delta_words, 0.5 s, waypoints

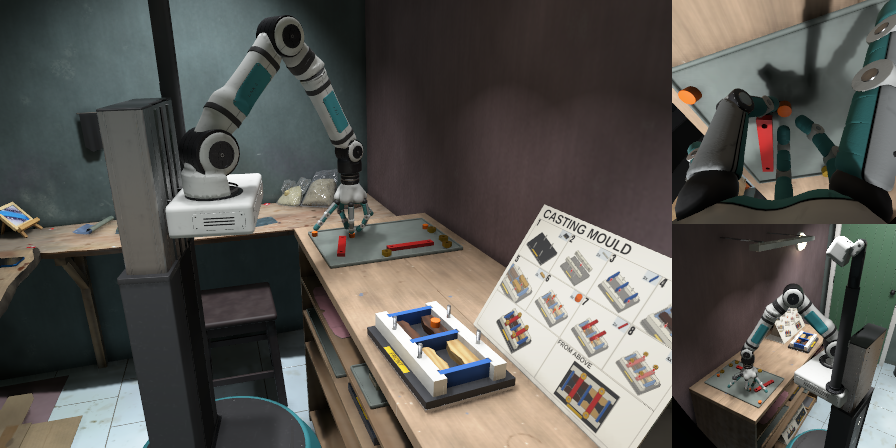R 32 543 1530, 0 100 0, 58 0 -81, 30, tips 0 -23 146, 113 -37 129, 14 18 146, -14 18 147, -113 -37 129. Base. Camera 584, -1 33 94, 100 3 0

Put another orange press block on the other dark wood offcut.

R right 1 near 1 open 1t500500500i500500500m500500500r500501499l501500500 B500500500
